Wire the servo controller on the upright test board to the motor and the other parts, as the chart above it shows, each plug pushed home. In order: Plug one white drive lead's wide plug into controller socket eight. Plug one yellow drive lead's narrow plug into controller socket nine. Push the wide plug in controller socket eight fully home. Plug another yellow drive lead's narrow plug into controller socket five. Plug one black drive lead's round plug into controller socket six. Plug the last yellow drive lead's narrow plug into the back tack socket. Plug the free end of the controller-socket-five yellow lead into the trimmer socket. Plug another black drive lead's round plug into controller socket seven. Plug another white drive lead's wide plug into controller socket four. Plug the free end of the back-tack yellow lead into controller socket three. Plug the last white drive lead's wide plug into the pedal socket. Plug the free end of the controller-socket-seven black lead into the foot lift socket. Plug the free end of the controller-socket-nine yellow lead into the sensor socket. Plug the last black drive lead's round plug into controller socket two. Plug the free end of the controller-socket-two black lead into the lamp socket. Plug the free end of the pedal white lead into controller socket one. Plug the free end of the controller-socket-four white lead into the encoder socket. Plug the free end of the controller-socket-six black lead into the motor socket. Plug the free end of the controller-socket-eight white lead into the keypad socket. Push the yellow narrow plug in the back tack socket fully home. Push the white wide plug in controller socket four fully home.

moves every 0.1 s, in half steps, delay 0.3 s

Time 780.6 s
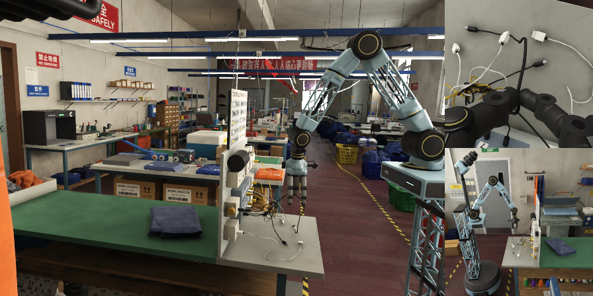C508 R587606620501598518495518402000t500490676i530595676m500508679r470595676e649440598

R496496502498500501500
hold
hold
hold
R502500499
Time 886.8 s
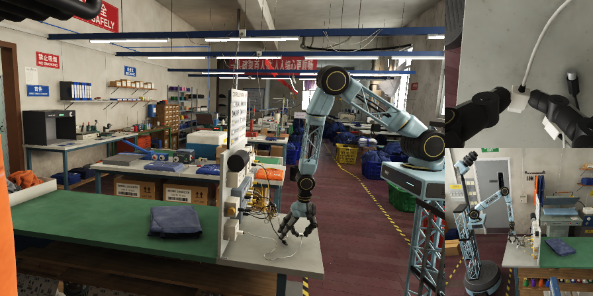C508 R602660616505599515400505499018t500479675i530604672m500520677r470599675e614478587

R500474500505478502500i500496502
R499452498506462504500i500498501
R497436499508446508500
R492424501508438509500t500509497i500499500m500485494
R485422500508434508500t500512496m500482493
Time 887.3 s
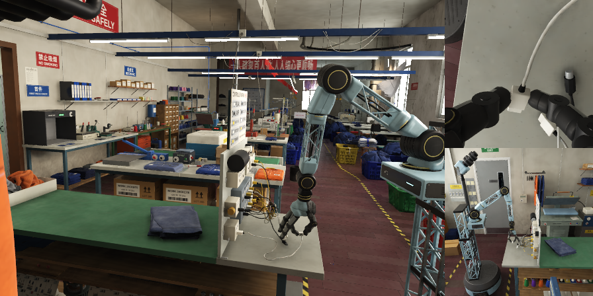C508 R602656616502598517401504488018t500479675i530600674m500520677r470595676e618473583

R470422502507432506500t500514495i500498501m500478491
R457424506503434503500t500516494i500497501m500475489
R450430506503442501500t500518493m500472487
R450438506501450502500t500520491m500469485
R453446503500454500500i500498501
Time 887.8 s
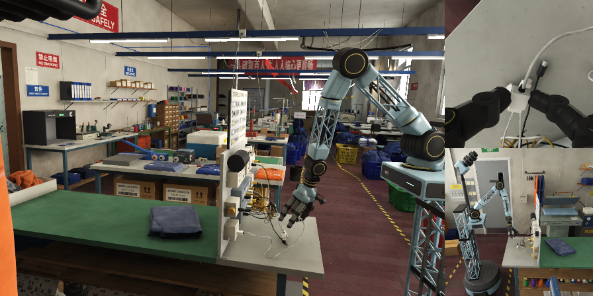C508 R596635616484597518425500434017t500480675i530598675m500520677r470595677e632455582

R457452506500458500500t500521491m500468484
R458456508499462503500
R456462508499464503500e528484579
R438468512498464501500e517498578
R419480516498468501500e500514581
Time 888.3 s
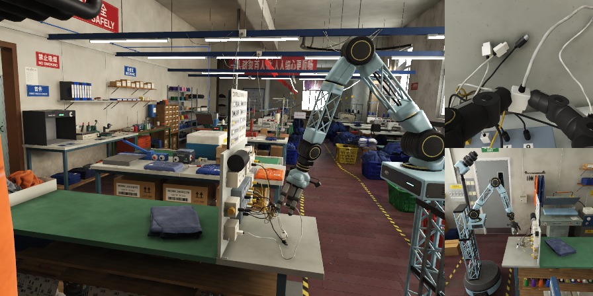C508 R584620618477597511462501408016t500480675i530595676m500519677r470595677e643445601

R404492520498474501500e483530582
R401502524499480503500e473540573
R407506523499484503500
R415504520499488503500
R428506516
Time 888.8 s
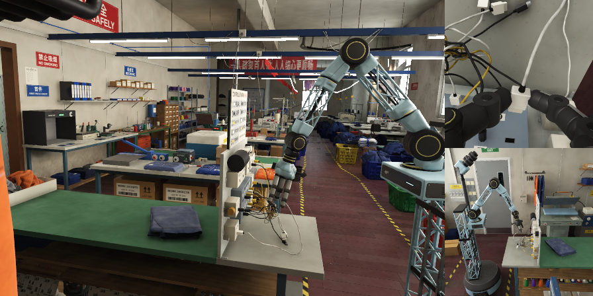C508 R566614621474596504487501401016t500480675i530594677m500520677r470595677e643448616

R445514513501498502500t500517493m500472487r500499500
R460524509501498502500t500519492m500469485
R474530505t500517493m500472487
R486524504t500515495i500499500m500475490
R492512501t500509497i500498501m500484494r500498501
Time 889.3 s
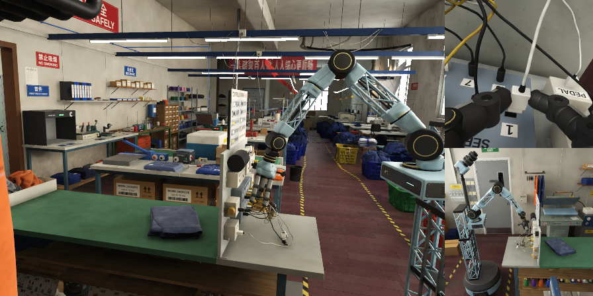C508 R544617626473596501497501400016t500480675i530594677m500520677r470594677e634460629

R497504499t500508498i500499500m500485495r500499500
Rt500509497r500501500
Ri500501499
hold
hold
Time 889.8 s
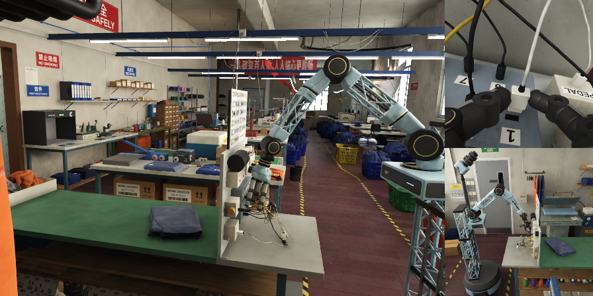C508 R541621626473596501497500400017t500479676i530593677m500520677r470592677e631463629

R496500502
R493498503
R490498502502502499500
R490498502
R489500500
R490500502
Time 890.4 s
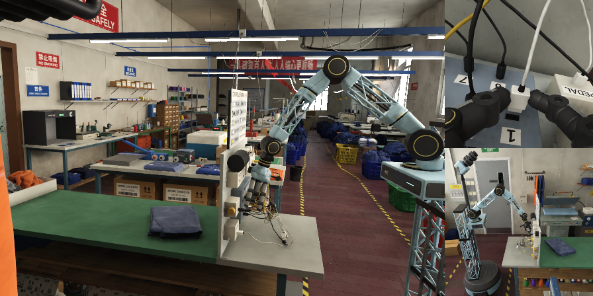C508 R540621627473596501497501400017t500479676i530594676m500520677r470595677e631464629

R490498502
R490498502
R492498501
R494500501
R494500501
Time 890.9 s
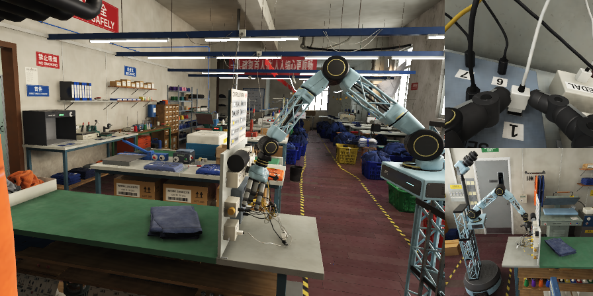C508 R538621627473596502496501400017t500479676i530594676m500520677r470594677e630465629

R494500501t500510496i500501500m500483493
R492500501t500513495m500480491
R490500502501500502500t500515495m500477490
R490500502t500517493m500474488
R490500502t500519492m500471486
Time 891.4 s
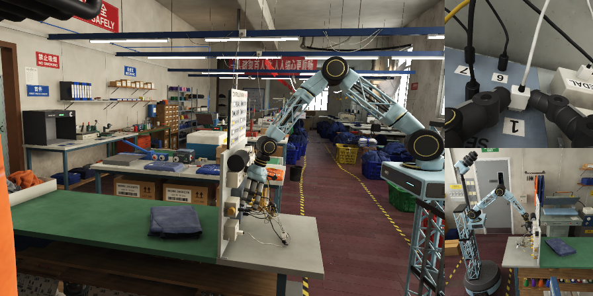C508 R536621628473596502496501400017t500479675i530595676m500520677r470594677e629466629

R500500500500500500500t500521491m500468484
hold
hold
hold
hold
